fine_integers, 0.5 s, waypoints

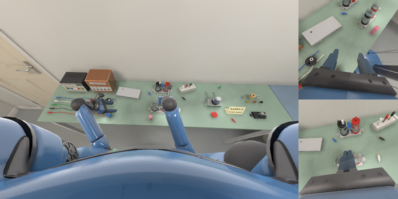R 490 -97 189, 65 0 -76, 0 -100 0, 2. L 425 271 158, 32 -56 -77, -87 -50 0, 60. Base. Camera 98 2 832, 51 1 -86, 2 -100 0
49047,-9718,18942,-29488,3,-10789,186,42541,27115,15823,23091,-13390,8446,6009,0,0,0

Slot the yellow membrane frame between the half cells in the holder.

48093,-8038,13101,-29562,235,-10805,0,42505,27045,15857,23093,-13395,8448,6009,-2,14,-2
